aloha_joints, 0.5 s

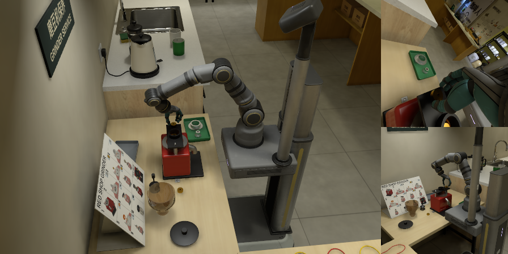R joints 1 26 1 91 -19 96 153, 415 -65 230, 1 0 -100, -85 -52 -1, 32, tips 13 17 105, 20 62 106, 5 62 105. Torso joints 507. Base. Camera 433 1270 1252, -6 -78 -62, -100 8 -1
[0.019, 0.455, 0.025, 1.582, -0.324, 1.668, 2.666, 0.40, 0.013, 0.017, 0.105, 0.020, 0.062, 0.106, 0.005, 0.062, 0.105, 0.507, 0.000, 0.000, 0.000]

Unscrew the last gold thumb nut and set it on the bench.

[-0.222, 0.652, -0.564, 1.426, 0.283, 1.805, 3.028, 0.40, 0.013, 0.016, 0.105, 0.020, 0.062, 0.106, 0.005, 0.062, 0.105, 0.507, 0.000, 0.000, 0.000]
